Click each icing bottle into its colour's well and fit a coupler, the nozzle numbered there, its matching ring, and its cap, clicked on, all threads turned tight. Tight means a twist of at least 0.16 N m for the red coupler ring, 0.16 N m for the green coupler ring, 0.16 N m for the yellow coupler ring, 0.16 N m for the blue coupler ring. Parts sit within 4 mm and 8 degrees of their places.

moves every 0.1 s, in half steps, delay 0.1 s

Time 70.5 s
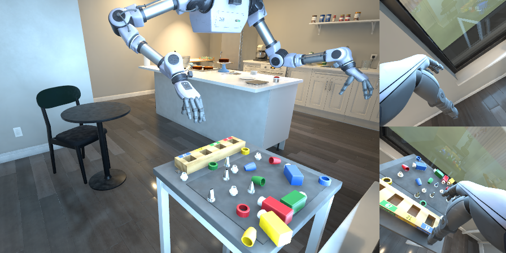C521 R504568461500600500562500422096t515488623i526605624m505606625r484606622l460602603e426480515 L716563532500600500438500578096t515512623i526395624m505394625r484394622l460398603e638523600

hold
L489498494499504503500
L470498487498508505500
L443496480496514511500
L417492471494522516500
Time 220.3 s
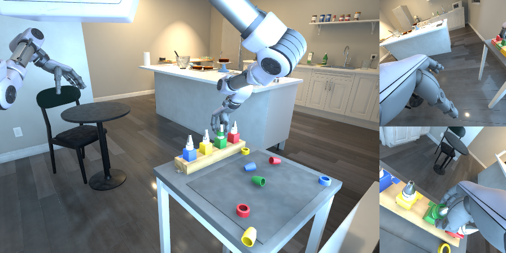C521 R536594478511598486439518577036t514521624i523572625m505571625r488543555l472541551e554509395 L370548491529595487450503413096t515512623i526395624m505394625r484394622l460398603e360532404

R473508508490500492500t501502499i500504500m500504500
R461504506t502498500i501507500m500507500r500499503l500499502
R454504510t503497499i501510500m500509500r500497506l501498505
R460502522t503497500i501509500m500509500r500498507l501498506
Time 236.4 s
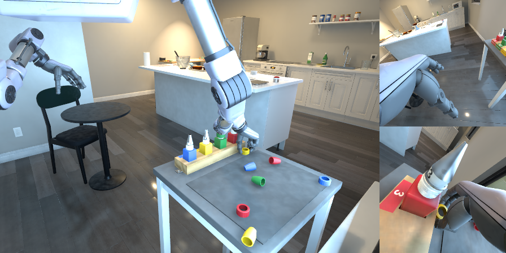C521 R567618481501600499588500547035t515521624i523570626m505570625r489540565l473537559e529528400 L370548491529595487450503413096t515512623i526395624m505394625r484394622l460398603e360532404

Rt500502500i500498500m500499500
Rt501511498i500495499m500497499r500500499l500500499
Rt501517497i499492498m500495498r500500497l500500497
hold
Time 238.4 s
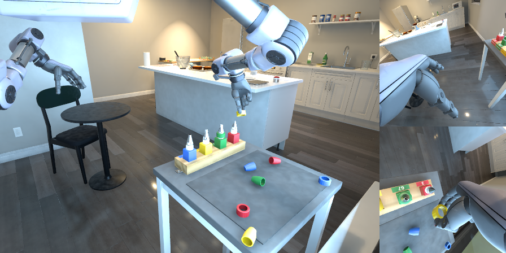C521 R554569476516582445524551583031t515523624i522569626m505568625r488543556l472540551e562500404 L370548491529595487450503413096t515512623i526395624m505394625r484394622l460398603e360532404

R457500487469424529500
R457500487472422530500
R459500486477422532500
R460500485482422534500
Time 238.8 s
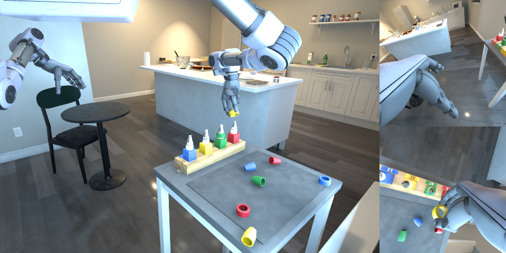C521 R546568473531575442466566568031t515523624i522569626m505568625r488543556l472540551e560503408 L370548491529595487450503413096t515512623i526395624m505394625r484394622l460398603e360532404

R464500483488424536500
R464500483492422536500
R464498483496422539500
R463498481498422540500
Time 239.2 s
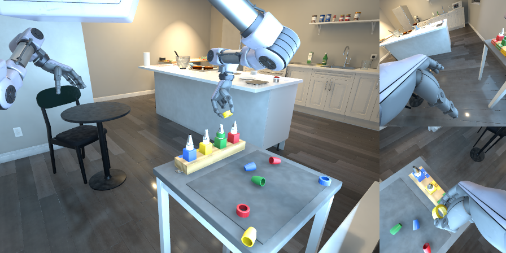C521 R538568470539582458421553530031t515523624i522569626m505568625r488543556l472540551e560502409 L370548491529595487450503413096t515512623i526395624m505394625r484394622l460398603e360532404

R466498482501426541500
R465498481506426543500
R465498481509426544500
R464500479512426545500
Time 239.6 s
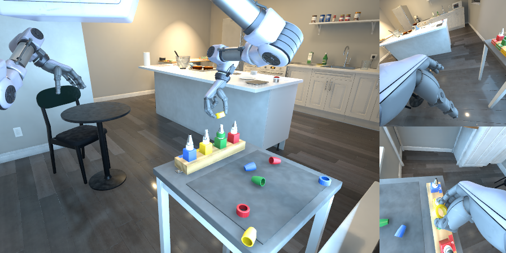C521 R530568467529594481405526482031t515523624i522569626m505568625r488543556l472540551e563499409 L370548491529595487450503413096t515512623i526395624m505394625r484394622l460398603e360532404

R462502480512432545500
R463506481512440541500
R468512483511452534500
R475522487508468523500
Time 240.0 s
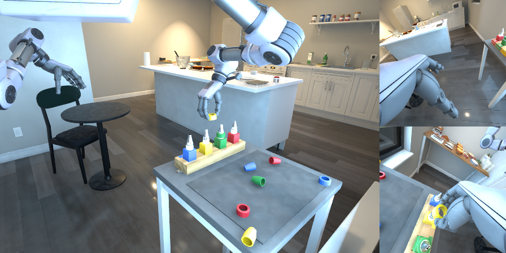C521 R521570463505600498418503443031t515523624i522569626m505568625r488543556l472540551e562501408 L370548491529595487450503413096t515512623i526395624m505394625r484394622l460398603e360532404

R486532493505486511500
R492538497502496504500
R497536499
R500522500
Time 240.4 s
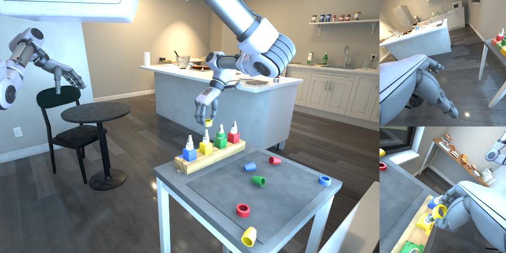C521 R519577463499600500421500438031t515523624i522569626m505568625r488543556l472540551e555509405 L370548491529595487450503413096t515512623i526395624m505394625r484394622l460398603e360532404

hold
hold
hold
R498512501
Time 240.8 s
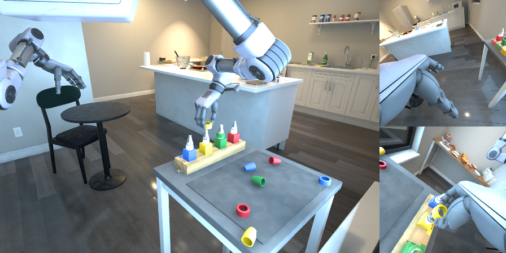C521 R519578463500600500421500438031t515523624i522569626m505568625r488543556l472540551e554510405 L370548491529595487450503413096t515512623i526395624m505394625r484394622l460398603e360532404

R499524503
R496534502
R498540501
R499538498
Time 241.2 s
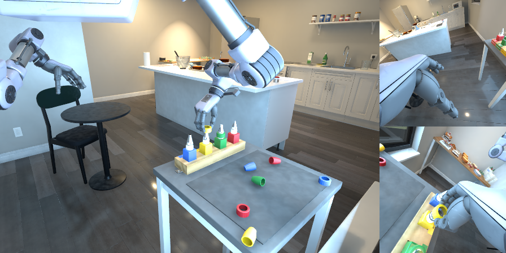C521 R519585463500600500421500438031t515523624i522569626m505568625r488543556l472540551e548516405 L370548491529595487450503413096t515512623i526395624m505394625r484394622l460398603e360532404

R500534500
R500528500
R500522500
R500516500
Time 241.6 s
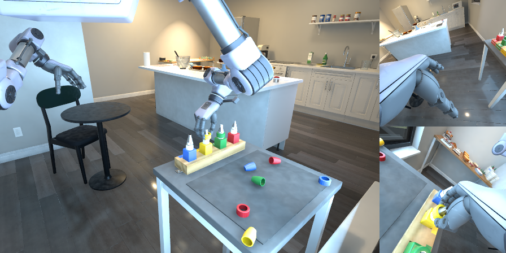C521 R519591463500600500421500438031t515523624i522569626m505568625r488543556l472540551e543520405 L370548491529595487450503413096t515512623i526395624m505394625r484394622l460398603e360532404

R500512500500504500500
R500508500500518500500
R502504499500538500500
R502504499500560500500
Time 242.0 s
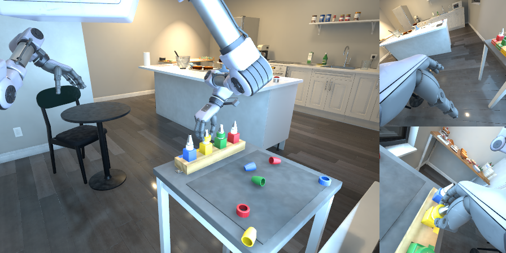C521 R519592463500600500414500449031t515523624i522568626m505568625r488543556l472540551e545518403 L370548491529595487450503413096t515512623i526395624m505394625r484394622l460398603e360532404

R502504499500578500500
R502504499500584500500
R502502499502588499500
R502504499502590499500
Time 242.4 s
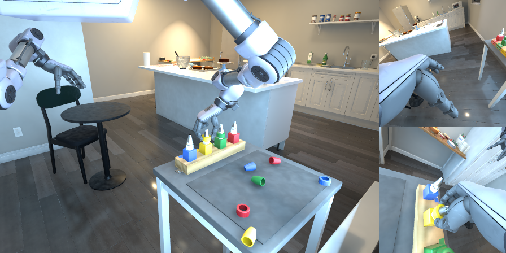C521 R519593463500600500400500505031t515523624i522569626m505569625r488543556l472540551e556507395 L370548491529595487450504413096t515512623i526395624m505394625r484394622l460398603e360532404

R502504499500584500500t503520495m500490496
R502502499500574500500
R501504497502560499500
R503502497502536499500
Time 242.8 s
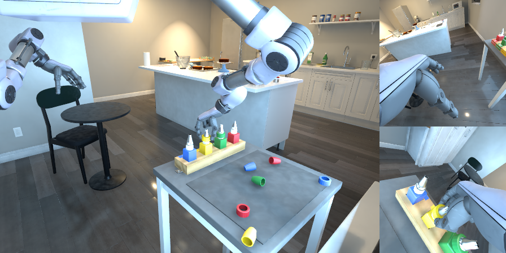C521 R519593463500600500416500555031t516523624i522569626m505568625r488543556l472540551e557502385 L370548491529595487451504413096t515512623i526395624m505394625r484394622l460398603e360532404

hold
hold
hold
R498506501494500492500t501510498i500494498m500495498
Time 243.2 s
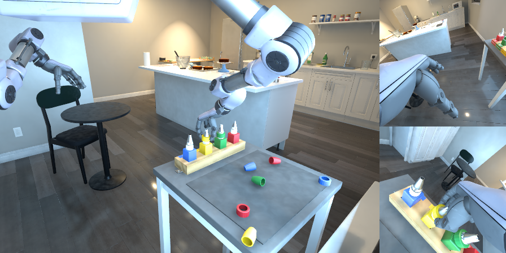C521 R519593463500600500420500559031t515523624i522569626m505569625r488543556l472540551e557502383 L370548491529595487450503413096t515512623i526395624m505394625r484394622l460398603e360532404

R493508503488500483500t500499500i500499500m500499500
R490510507485500481500i500501500m500501500
R490510507485502481500
R488508508485502481500t500501500i500502500m500502500
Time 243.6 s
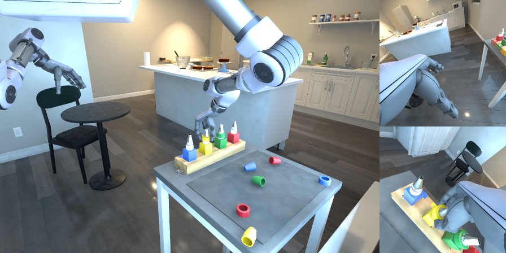C521 R518594464512599491421515559036t515519624i522569626m505569625r488543556l472540551e548512383 L370548491529595487450503413096t515512623i526395624m505394625r484394622l460398603e360532404

R485506507487500482500i500502500m500502500
R474506501492500488500t501499499i501505500m500505500
R463504495t501497500i501509500m500508501r500498505l500499504
R458502499t502496500i501511500m500511501r500499505
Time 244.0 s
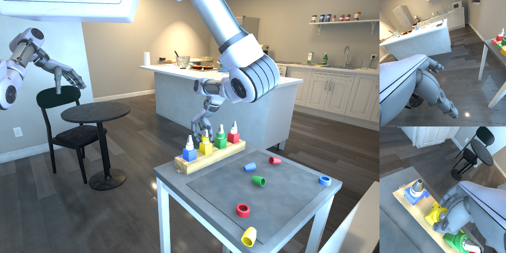C521 R514595463521597485423526558050t515510624i523575626m505574625r488542557l472540551e537520382 L370548491529595487450503413096t515512623i526395624m505394625r484394622l460398603e360532404

R458502510500500500500t501497500i501510500m500510501r500499505l500499505
R468502521m500507500r500499505l500499505
R478500530r500499505
R492498536t497505500l500499503
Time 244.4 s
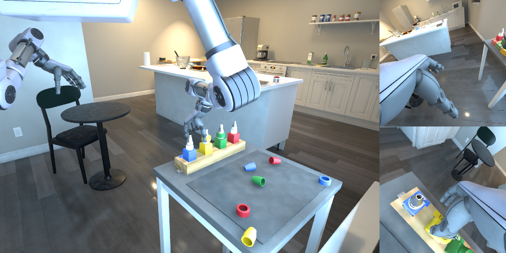C521 R508596466521597484423526558067t520503624i524584626m505584626r489540564l473538558e527526384 L370548491529595487450503413096t515512623i526395624m505394625r484394622l460398603e360532404

R505498540
R522498539t491506500r500500501
R535498535t490505500
R544500524t483505500
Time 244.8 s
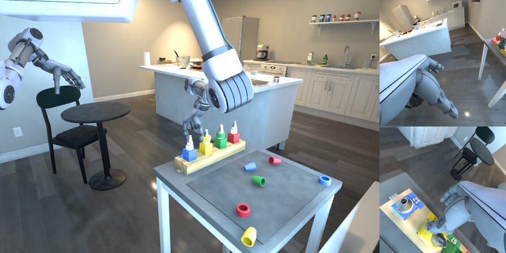C521 R508596471520597483424526560059t533511624i524585626m505585626r489540566l473538559e528527389 L369548490529595487451503413096t515512623i526395624m505394625r484394622l460398603e360532404

R548502514t478500500
R544506487t480488501
R528506465t486484500
R506504460t493486499
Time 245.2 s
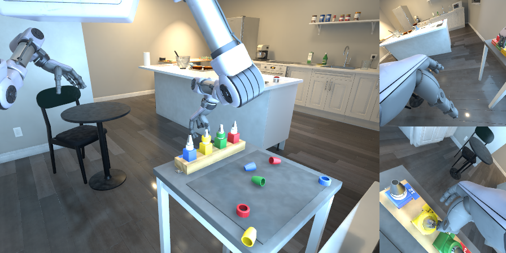C521 R516596471521596484423526558057t506513624i524585626m505585626r489540566l473538559e535523389 L370548491529595487450504413096t515512623i526395624m505394625r484394622l460398603e360532404

R493502464t499490499
R482502469t504494500
R472502477t507498501
R467500491t508501501
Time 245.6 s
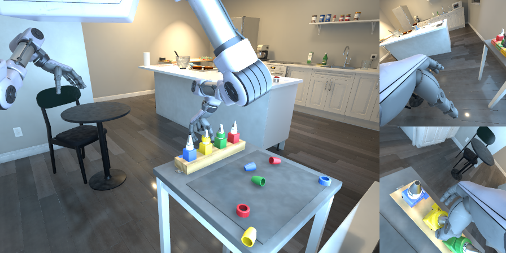C521 R513596464521597485423526558069t506501623i524585626m505585626r489540566l473538559e534522383 L370548491529595487450503413096t515512623i526395624m505394625r484394622l460398603e360532404

R466500502t509504501
R471500519t507507501
R481500531t504508501
R493500538t501509501
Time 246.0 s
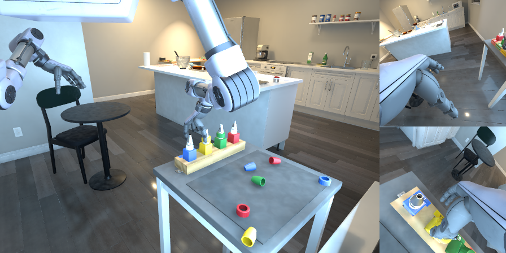C521 R508597466521597484423526558069t520501624i524585626m505585626r489540566l473538559e527526384 L370548491529595487450503413096t515512623i526395624m505394625r484394622l460398603e360532404

R505500540t496511501
R522498539t493510500
R534498533t487508500
R543500522t483502499
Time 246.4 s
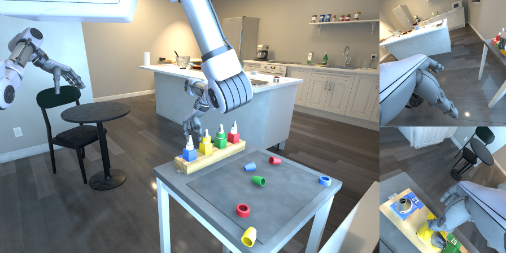C521 R509596472520597484424526559050t524520624i524585626m505585626r489540566l473538559e528527389 L369548491529595487451503413096t515512623i526395624m505394625r484394622l460398603e360532404

R544504500t486491500
R535506480t491487500
R521504469t497485500
R510502463t501487500
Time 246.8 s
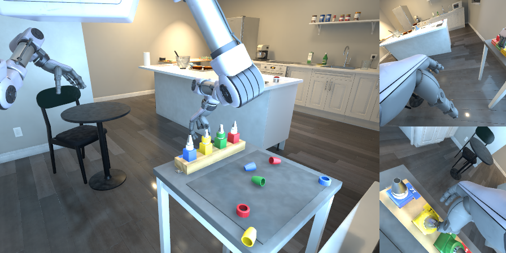C521 R516597471521597485423526558057t506513624i524585626m505585626r489540566l473538559e535523389 L370548491529595487450504413096t515512623i526395624m505394625r484394622l460398603e360532404

R501502462t505490500
R497502473t507495500
Rt507499500
Rt504503501
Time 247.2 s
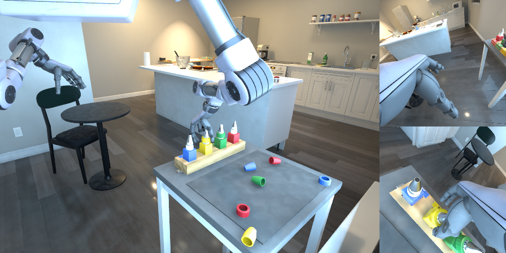C521 R515597465521597485423526558066t513503624i524585626m505585626r489540566l473538559e537521384 L370548491529595487450503413096t515512623i526395624m505394625r484394622l460398603e360532404

Rt502505501
R497500499t501505501
R487500495t501505500
R472500491t501505500
R464500494t501506500
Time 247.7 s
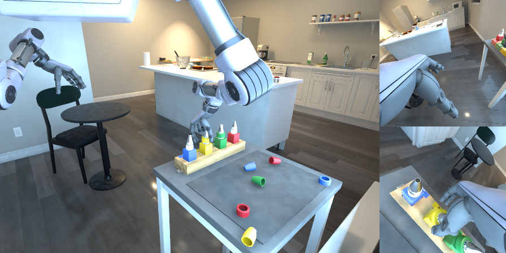C521 R514597464521597484423526558065t514505624i524585626m505585626r489540566l473538559e534522383 L370548491529595487450504413096t515512623i526395624m505394625r484394622l460398603e360532404

R462500504t501508500
R471500518t500509500
R480498529t499509500
R495498537t498508500
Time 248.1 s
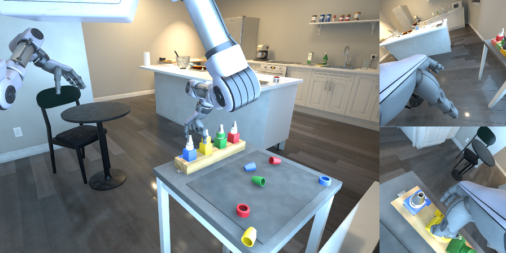C521 R508597465521597484423526558062t518507624i524585626m505585626r489540566l473538559e527526384 L370548491529595487450503413096t515512623i526395624m505394625r484394622l460398603e360532404

R507500541t495506500
R523500536t491505500
R535500530t489500500
R541502512t490494500
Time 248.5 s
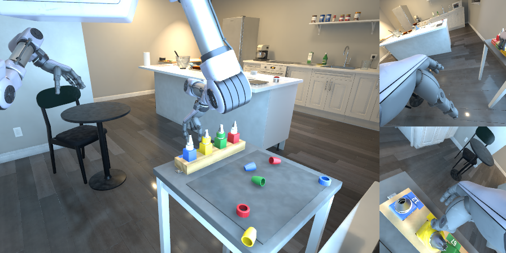C521 R508597472520597484423526559049t518521624i524585626m505585626r489540566l473538559e528527390 L370548491529595487451503413096t515512623i526395624m505394625r484394622l460398603e360532404

R538504496t494489500
R532504479t497487500
R525502469t501486500
R516502458t503488500
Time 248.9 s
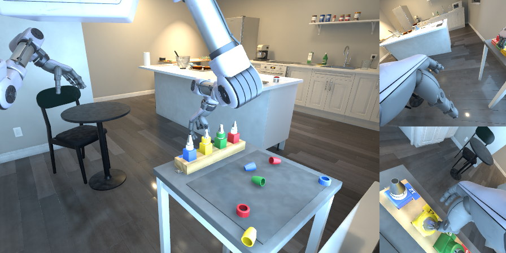C521 R516597471521597485423526558056t508514624i524585626m505585626r489540566l473538559e535523389 L370548491529595487450504413096t515512623i526395624m505394625r484394622l460398603e360532404

R509502452500496500500t506491500
R505498467500476504500t505497501
R505496487499452512500t503503501
R506494499498430516500t502505501
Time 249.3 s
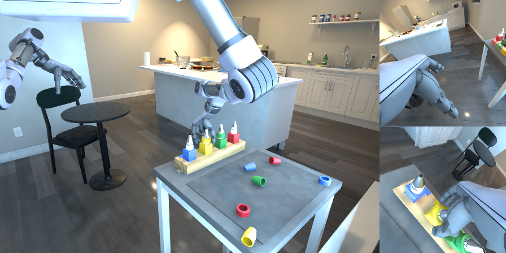C521 R517597464520597487416524548066t514504624i524585626m505585626r489540566l473538559e542518386 L370548491529595487450503413096t515512623i526395624m505394625r484394622l460398603e360532404

R507494497498416516500t501505500
R506492495499412518500
R507492497497412519500
R506492499497412519500
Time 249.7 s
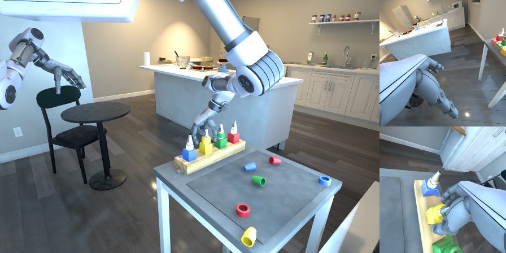C521 R518596463514599497401513492060t515509625i524585626m505585626r489540566l473538559e545517397 L370548491529595487450503413096t515512623i526395624m505394625r484394622l460398603e360532404

R505494498497414519500
R505494498498424516500
R504494498497438512500
R503496501497464508500
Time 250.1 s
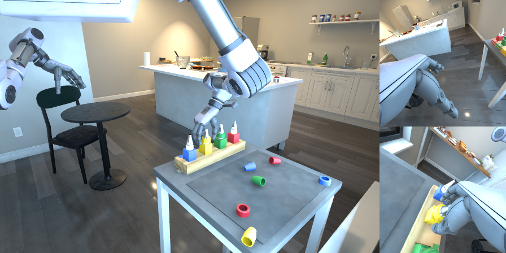C521 R519595463502600501421502439060t515510624i524585626m505585626r489540566l473538559e539522405 L370548491529595487450503413096t515512623i526395624m505394625r484394622l460398603e360532404

hold
hold
hold
Rt500501500i500499500m500498500
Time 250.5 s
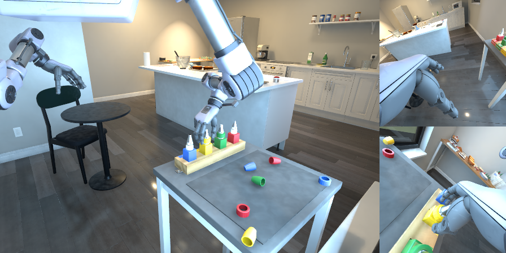C521 R519594463500600500427499431060t515510624i524585626m505585626r489540566l473538559e538523406 L370548491529595487450503413096t515512623i526395624m505394625r484394622l460398603e360532404

Rt500504500i500496500m500495500
Rm500495500
Rt500504500i500495500m500495500
Rt500504500i500495500m500495500
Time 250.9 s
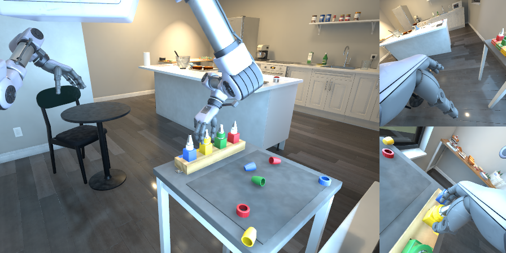C521 R519594463500600500427500431052t515513624i524581626m505580626r489540566l473538559e538523406 L370548491529595487450503413096t515512623i526395624m505394625r484394622l460398603e360532404

Rt500504500i500495500m500495500
Rt500504500i500495500m500495500
Rt500504500i499494500m500494500
Rt500504500i499494500m500494500
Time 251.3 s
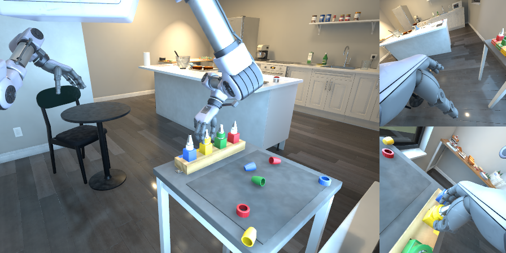C521 R519594463500600500427500431041t515518624i523574626m505573626r489540566l473538559e538523406 L370548491529595487450503413096t515512623i526395624m505394625r484394622l460398603e360532404

Rt500504500i499494500m500494500
Rt500504500i499494500m500499500
Rt500505500i499494500
Rt500504499i500497499m500496499
Rt501511497i500494498m500492497r500500498l500500498
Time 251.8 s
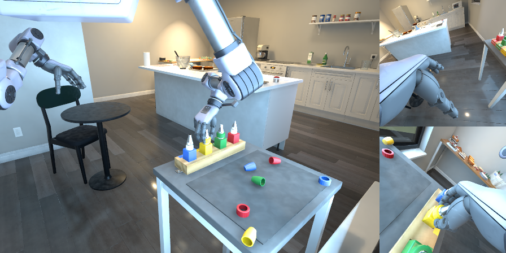C521 R519594463500600500427499431033t515521625i522569626m505570626r489540566l473538559e538523406 L370548491529595487450503413096t515512623i526395624m505394625r484394622l460398603e360532404

Rt501515496i499492497m500490496r500500497
Rm500491497l500500497
R500500500500504500500t501515497i499492498r500500497
R500500500502522499500m500491497r500500497l500500498
R500500500502544499500t501516497i499491498l500500498
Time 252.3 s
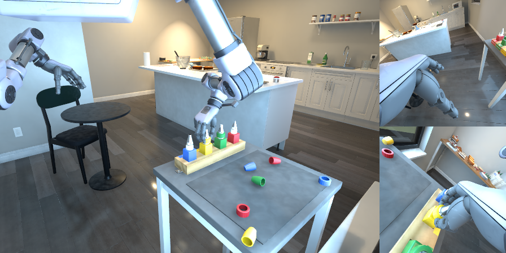C521 R519595463500600500425500433031t515522624i522568625m505569625r489540562l473538556e540522405 L370548491529595487450503413096t515512623i526395624m505394625r484394622l460398603e360532404

R502502499500570500500r500500497l500500498
R501502502500590500500t503518496i499491498m500489497l500501498
R501500502500598500500t504521495i499490498r500501497l500501498
R501502502502600499500t506521494i499489497m500487496l500501498
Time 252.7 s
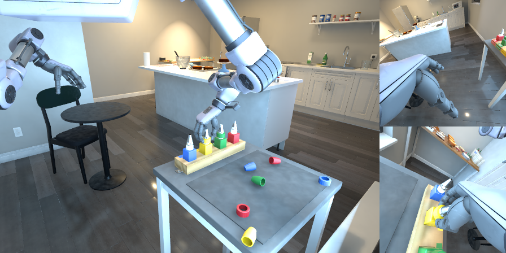C521 R519595462501600499402500480031t512523624i522567625m505570625r489540559l473538554e552511397 L370548491529595487450503413096t515512623i526395624m505394625r484394622l460398603e360532404

R501502502503600501500t508521495r500501498l500501498
R503502501503600501500r500501498
R505500506502602499500i499491498m500486495l500501499
R508500512504600498500m500484494r500501499l500501499
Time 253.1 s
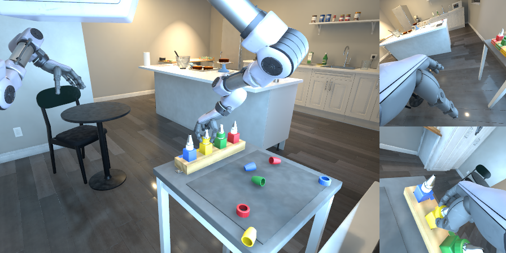C521 R518595461499600498413500549025t516527624i522563624m505571626r488542556l472539552e555504383 L370548491529595487450503413096t515512623i526395624m505394625r484394622l460398603e360532404

R511498515505588496500t501514496
R514498511503570497500t498514495m500486495r500501500
R516498511503542497500
hold
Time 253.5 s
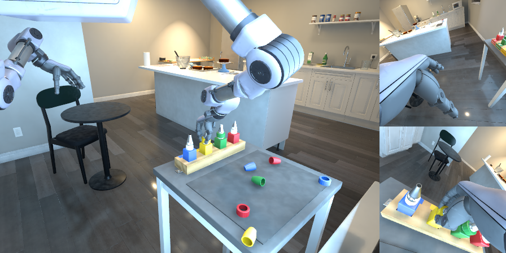C521 R516595461498600499452500588022t516529623i522560624m505572626r488543556l472540551e544509371 L369548491529595487451503413096t515512623i526395624m505394625r484394622l460398603e360532404

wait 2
Rt501507498i500498499m500492498
Rt500500501i500499500m500499500
Rt500499500i500501500m500501500
hold
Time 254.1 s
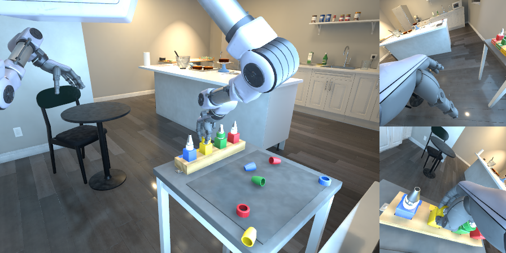C521 R516595461498600499455500589026t515527623i522561624m505575626r488543556l472540551e543509370 L369548491529595487450503413096t515512623i526395624m505394625r484394622l460398603e360532404

Rt500499500i500501500m500500499
Rt500499500i500501500m500500499
Rt500495500i501505500m500504500
Rt500490500i501515500m500507499r500498504l500499504
Rt500490501i502519501m500508500r500497506l501497505
R512498508t500492501i502517500m500503500r500498507l501498506
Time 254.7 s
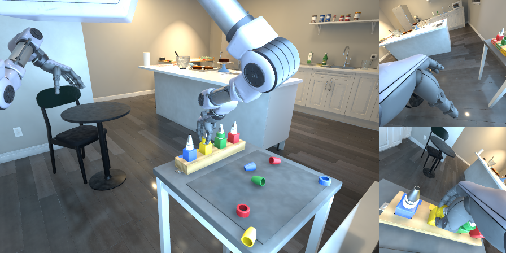C521 R518595462499600500455500589041t515521623i523572625m505580625r488542558l472539553e544509371 L370548491529595487450503413096t515512623i526395624m505394625r484394622l460398603e360532404

Ri501507500m500499500r500499506l500499505
R497502499500502500500i500499500m500497500r500500504
R500500500i500495501m500497500l500500502
Rr500500501
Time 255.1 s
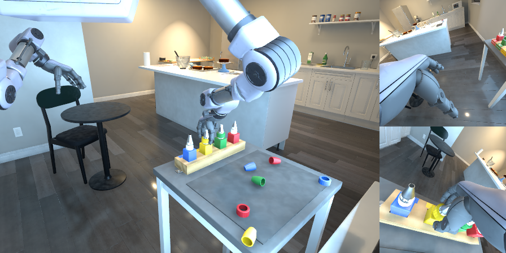C521 R519595463500600500456500590051t515515624i524582625m505580626r489540565l473538559e544509371 L370548491529595487450503413096t515512623i526395624m505394625r484394622l460398603e360532404

Ri500498500r500500501
hold
R500488500
R500468500
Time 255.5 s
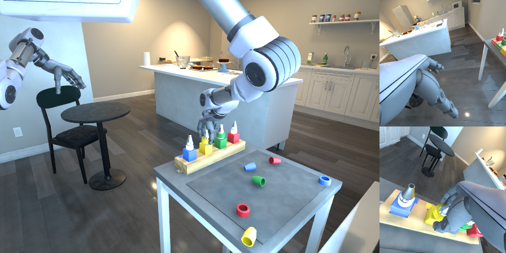C521 R519595462500600500456500590049t515515624i523579625m505579626r489540566l473538559e544509370 L370548491529595487450503413096t515512623i526395624m505394625r484394622l460398603e360532404

R506454499499502498500
R514450498496506500500
R529462491492514501500
R554482484487524501500
